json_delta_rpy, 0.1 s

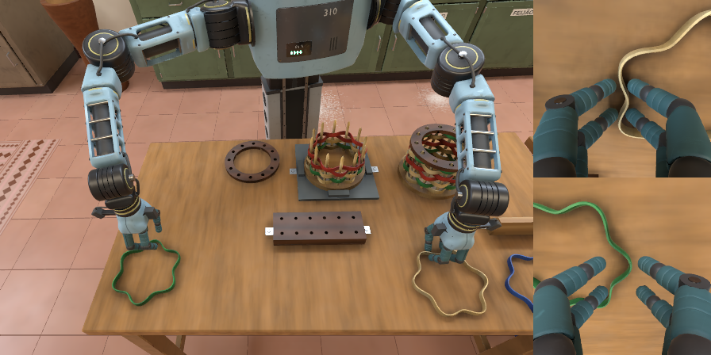R 433 -514 50, 0 0 -100, -98 21 0, 32, tips 19 -24 131, 19 24 131, -19 24 131, -19 -24 131. L 617 187 17, 0 0 -100, 99 -14 0, 11, tips 19 13 131, 19 -14 131, -19 -12 131, -19 12 131. Base. Camera 894 -263 742, -64 9 -76, 20 98 -5

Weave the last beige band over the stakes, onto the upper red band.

{"right": {"grip": 0.29}, "left": {"grip": 0.02, "thumb": {"thumb_x": 0.0, "thumb_y": -1.4, "thumb_z": 0.0}, "index": {"index_x": 0.0, "index_y": 1.3, "index_z": 0.0}, "middle": {"middle_x": 0.0, "middle_y": 1.6, "middle_z": 0.0}, "ring": {"ring_x": 0.0, "ring_y": -1.6, "ring_z": 0.0}}}
